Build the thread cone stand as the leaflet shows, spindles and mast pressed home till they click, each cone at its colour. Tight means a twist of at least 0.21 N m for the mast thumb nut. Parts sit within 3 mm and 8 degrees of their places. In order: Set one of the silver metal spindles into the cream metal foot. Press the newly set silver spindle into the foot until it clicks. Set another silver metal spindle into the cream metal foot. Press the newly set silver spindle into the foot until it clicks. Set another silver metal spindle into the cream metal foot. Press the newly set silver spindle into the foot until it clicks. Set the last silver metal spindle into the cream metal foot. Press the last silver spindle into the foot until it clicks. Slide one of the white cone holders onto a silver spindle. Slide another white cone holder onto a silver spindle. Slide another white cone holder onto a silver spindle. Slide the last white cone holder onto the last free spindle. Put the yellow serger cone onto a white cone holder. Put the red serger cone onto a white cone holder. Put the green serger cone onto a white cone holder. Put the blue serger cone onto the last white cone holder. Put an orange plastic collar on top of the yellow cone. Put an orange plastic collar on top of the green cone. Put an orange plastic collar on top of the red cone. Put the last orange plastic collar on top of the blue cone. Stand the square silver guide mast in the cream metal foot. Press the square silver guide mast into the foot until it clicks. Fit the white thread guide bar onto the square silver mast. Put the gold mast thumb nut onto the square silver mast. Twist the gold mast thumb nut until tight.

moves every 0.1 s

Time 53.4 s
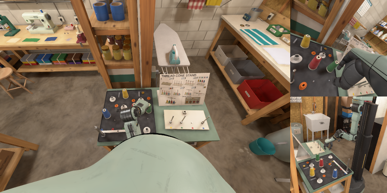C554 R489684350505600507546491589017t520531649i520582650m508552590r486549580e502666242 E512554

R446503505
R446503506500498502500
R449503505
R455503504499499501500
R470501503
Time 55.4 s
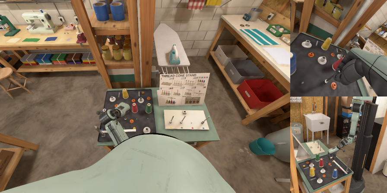C554 R459700354503600507544492590000t520544649i522569650m508552590r486549580e496665252 E512554

Rt500501500i500498500
Rt500504498i500495498m500500499r500500499
R500499500t501509497i501491497m500500496r500500496
R501490500t501512496i502489496
R503479501m500500496r500500496
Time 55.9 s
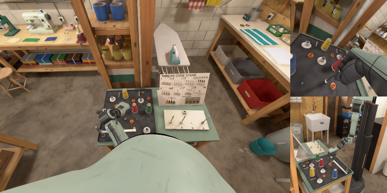C554 R459698354503600507544492590000t519545649i522567650m508552587r486549577e496665252 E512554

R514474504t501512496i502489496m500500496r500500497
R527474508500501500500r500500497
R538479511500503500500m501500496r500501497
R545485512500504499500
R549490512500504499500t502511496m500500496r500501497
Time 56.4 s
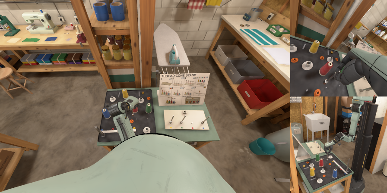C554 R477685359503600507547493588000t519545648i522567650m508553581r486550572e497665254 E512554

R550493510500504500500
R550496508500504499500m500500497r500501497
R551497507501504499500
R551497506501505499500t503512497m500501498r500501498
R551498504500505499500
